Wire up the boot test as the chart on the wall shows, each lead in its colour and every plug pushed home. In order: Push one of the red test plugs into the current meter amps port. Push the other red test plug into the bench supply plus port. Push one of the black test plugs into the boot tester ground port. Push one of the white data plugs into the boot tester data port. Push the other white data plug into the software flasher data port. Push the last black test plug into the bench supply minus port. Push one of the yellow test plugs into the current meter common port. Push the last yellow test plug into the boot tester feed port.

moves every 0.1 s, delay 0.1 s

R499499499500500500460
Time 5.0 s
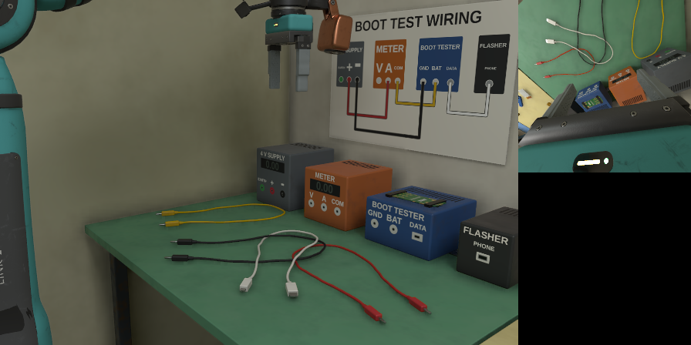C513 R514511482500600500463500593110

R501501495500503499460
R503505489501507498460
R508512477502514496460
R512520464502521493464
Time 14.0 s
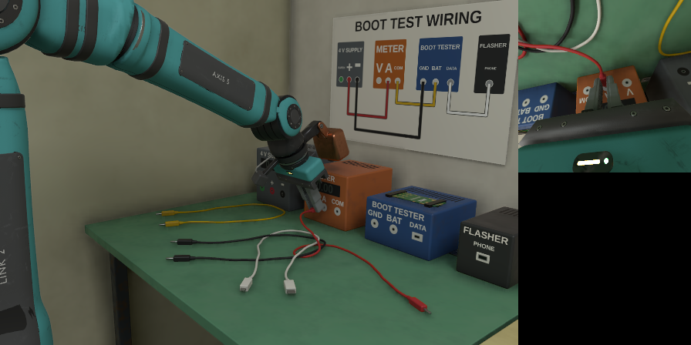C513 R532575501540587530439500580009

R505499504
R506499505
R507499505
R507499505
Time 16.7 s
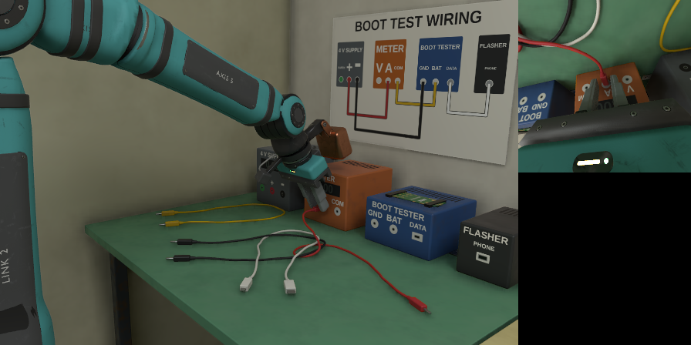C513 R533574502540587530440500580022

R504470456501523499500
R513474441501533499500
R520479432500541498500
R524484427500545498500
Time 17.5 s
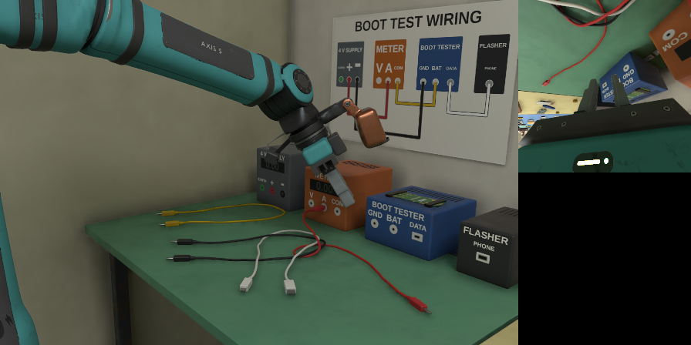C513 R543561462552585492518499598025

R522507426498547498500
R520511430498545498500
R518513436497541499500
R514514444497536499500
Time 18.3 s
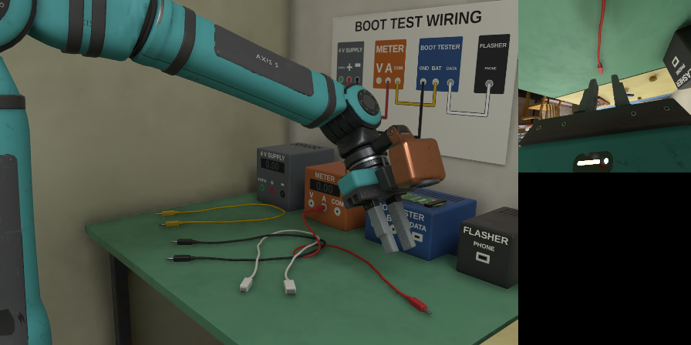C513 R555569421527582450589499546025

R502513486499512500500
R501508493
hold
hold
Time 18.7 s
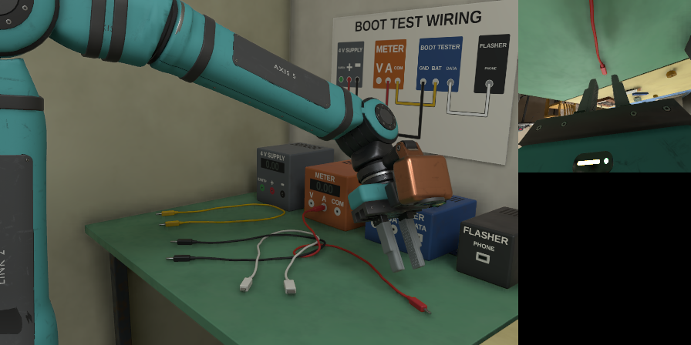C513 R556573417520582446594499533025

hold
R500507494500501501500
R502515489501501501500
R503521486
R504520486501501501500
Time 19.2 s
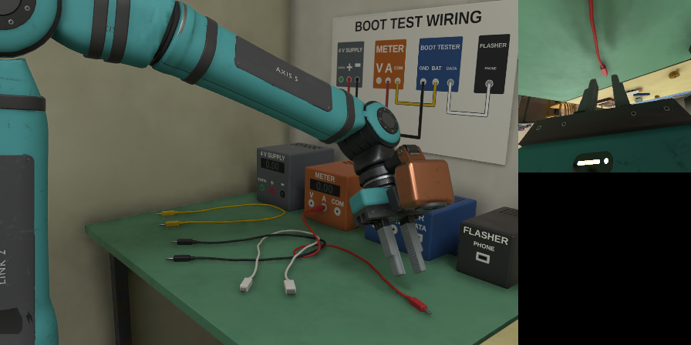C513 R556575415518582446595500532025

R503518488
R503515490
R501509494
hold
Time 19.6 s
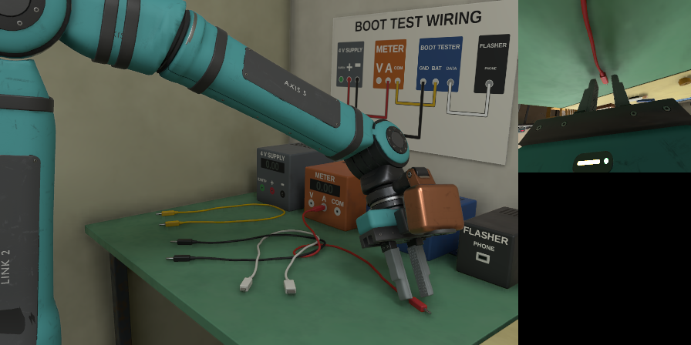C513 R558582411517583447595501531025

hold
R499499499
hold
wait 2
R499499500500500500475
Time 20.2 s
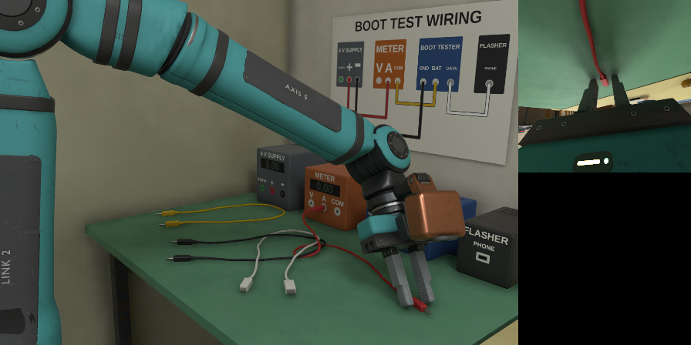C513 R558584410517583446595501531025

hold
hold
hold
R500497500500499500500
R500490500500494499500
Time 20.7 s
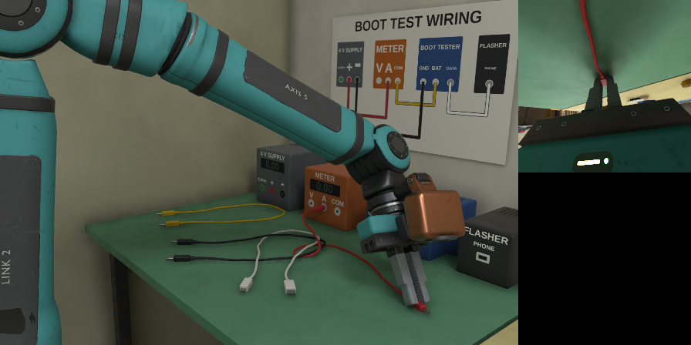C513 R558584410517583446595501531009

R500480501500488499500
R497466508500478499500
R493457518500470500500
R483456536500466500500
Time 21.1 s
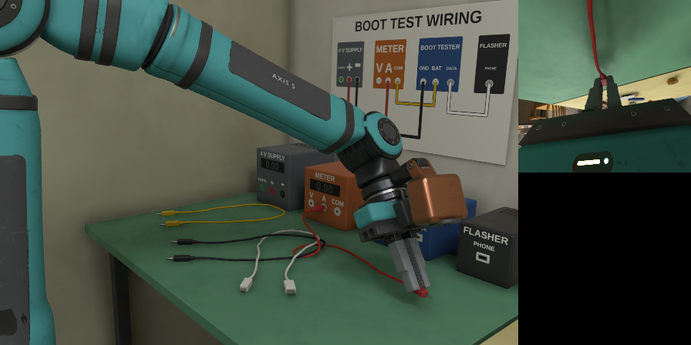C513 R558576411526583450588501547009

R472463552501466499500
R464474564501469499500
R460482570501472500500
R459487572501475500500
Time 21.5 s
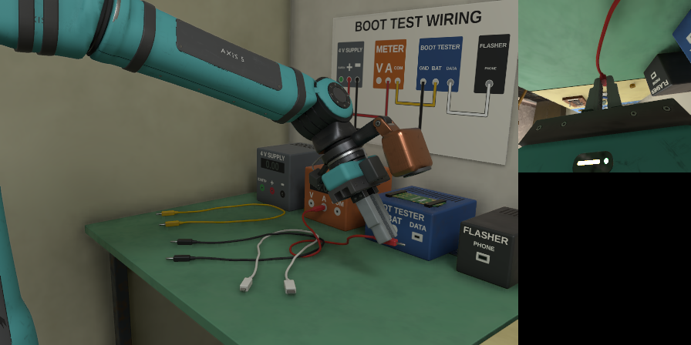C513 R549564429544582464564500577009

R458489572501476500500
R457491572501476500500
R457493573501476500500
R457496573501475501500
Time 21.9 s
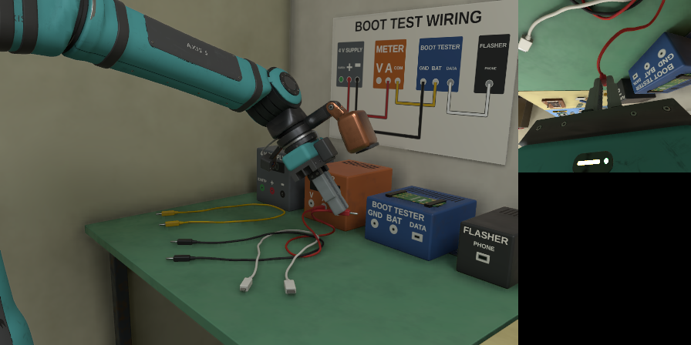C513 R535561454553582478539500592009

R457499573501475501500
R456501573501476501500
R456503573501476500500
R455505573501476500500
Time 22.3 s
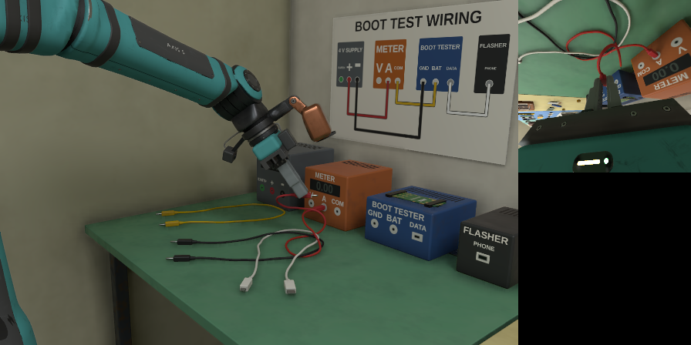C513 R520560479557582493511501599009

R455507573501476501500
R456509573501476501500
R458511571501476501500
R464512566501477501500
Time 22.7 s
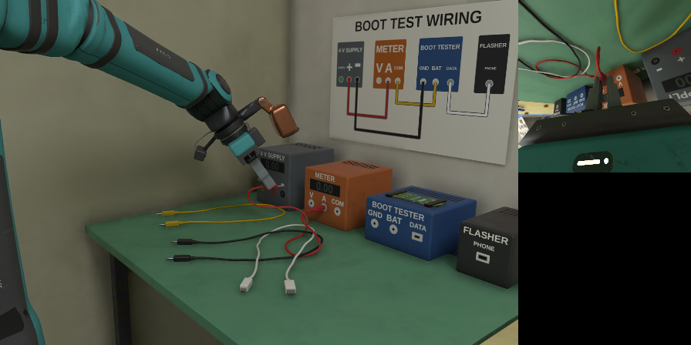C513 R505563504556582510482501598009

R470512558501479501500
R480513549501481501500
R488514541501482500500
R499516534501483500500
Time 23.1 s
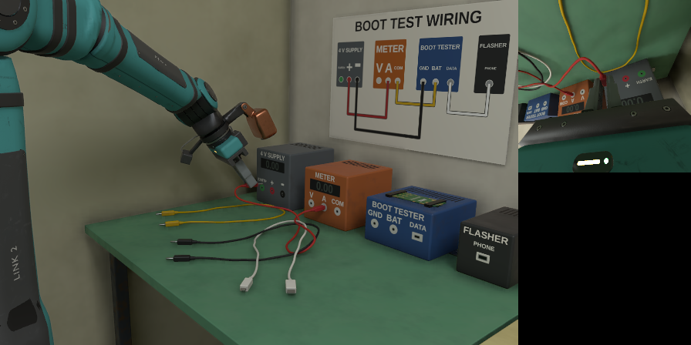C513 R496567524552582523458501591009

R508518528501484500500
R512517520501486501500
R512514514501489500500
R507507507
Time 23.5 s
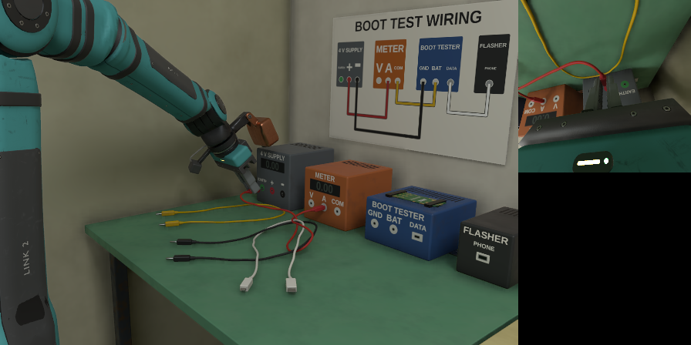C513 R498574534546582533442500581009

hold
hold
hold
R500499499
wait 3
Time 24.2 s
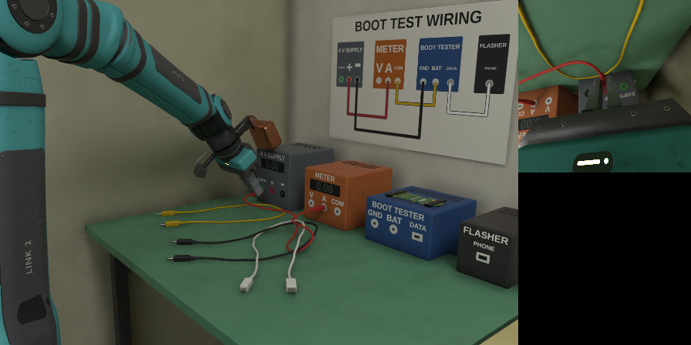C513 R500575535545582535439500579009

hold
R499498498
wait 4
R501498499
R503498499
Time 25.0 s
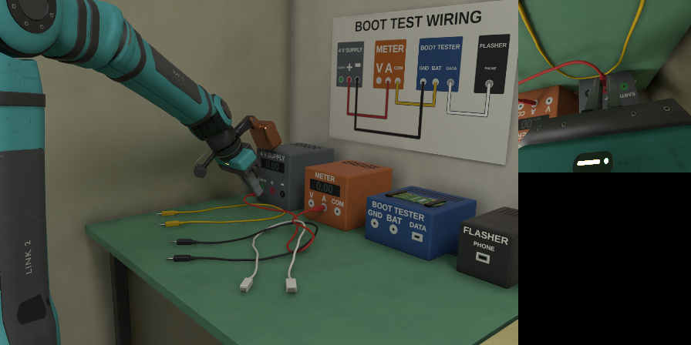C513 R500575535546582535439500579009

R506498500
R507498500
R506498501
R505498501
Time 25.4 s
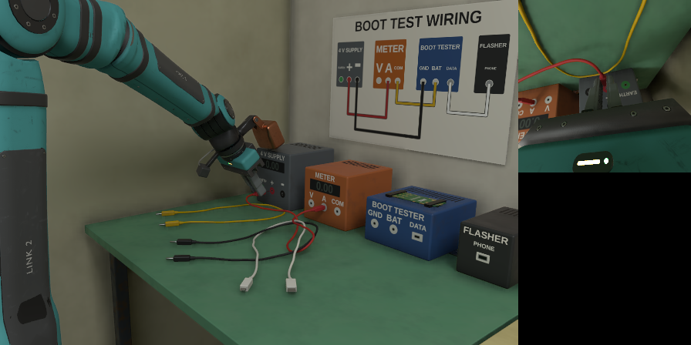C513 R502575535545582535439500579009

R505498502
R505499503
R505499503
R505499503
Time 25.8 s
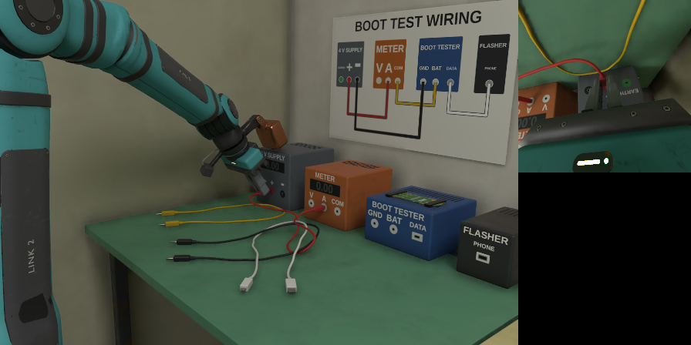C513 R504575536545582535439500579009

R505498503
R505498503
R505498503501500500500
R505499503
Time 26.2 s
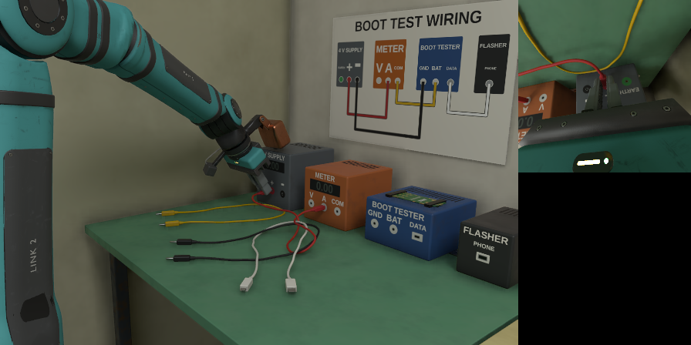C513 R505575537545582535439500579009

R506499504
R507499505
R507499505
R507499505
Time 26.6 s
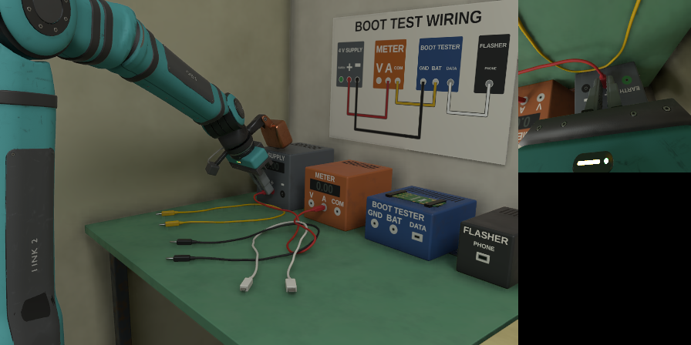C513 R506575538544583535439500579009

R509499506
R510499507
R500499499501500499500
hold
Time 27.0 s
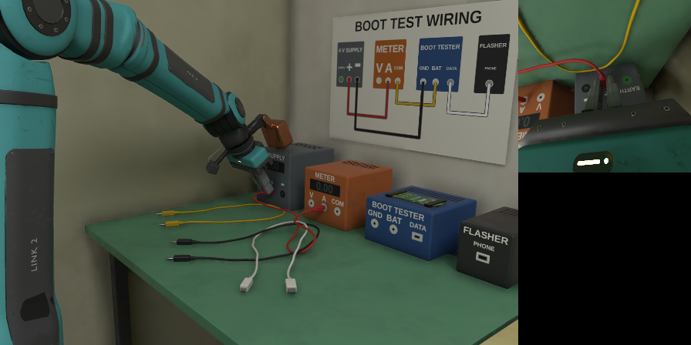C513 R506575538543583534439500579009

hold
hold
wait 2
R503499501501500498500
R504499502
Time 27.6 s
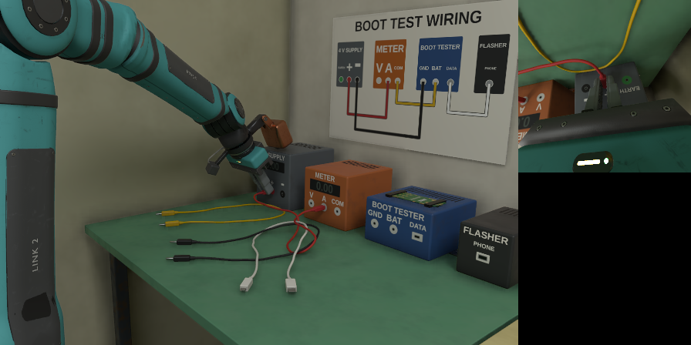C513 R506575538544583535439499579009

hold
R504499502
hold
R504499502
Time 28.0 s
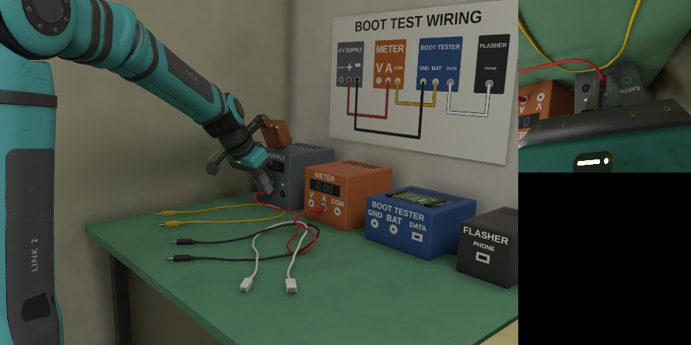C513 R506575538544583534439500579009

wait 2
R502499501
R501499500501500499513
hold
R501499499
R499498498501500499500
R497495497
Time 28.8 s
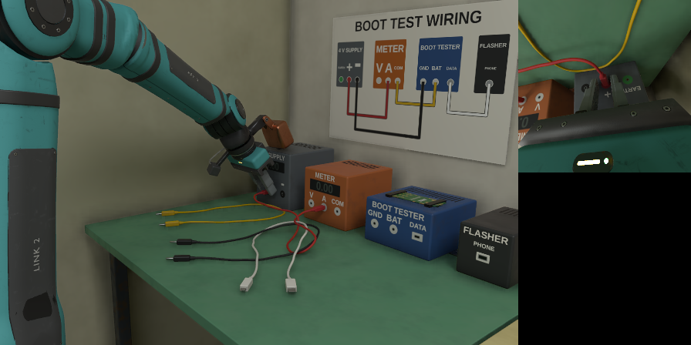C513 R507575538545582535439500579022

R492487493501498500500
R486478486500494500500
R480473476500484500500
R477473469499475500500
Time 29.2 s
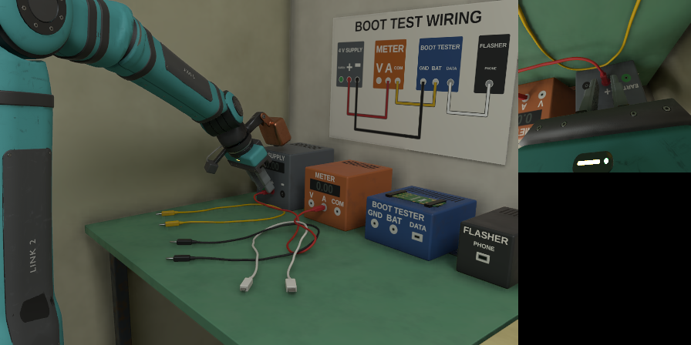C513 R505572537544582536437500578022

R478478465499468501500
R480484465499466501500
R481488467499465501500
R482491467499464501500
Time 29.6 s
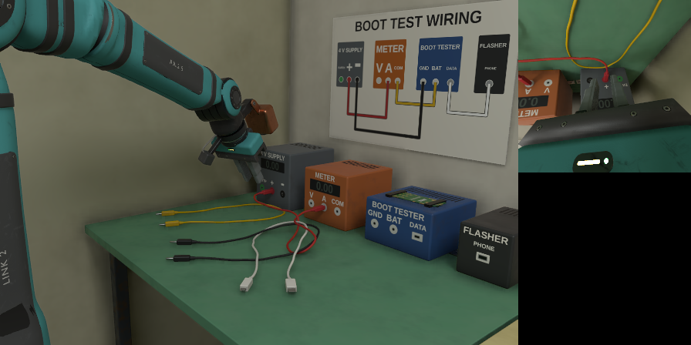C513 R497564526530583547415500553022

R482492466499463501500
R481493464498462501503
R479495460498458500500
R477497456498454500500
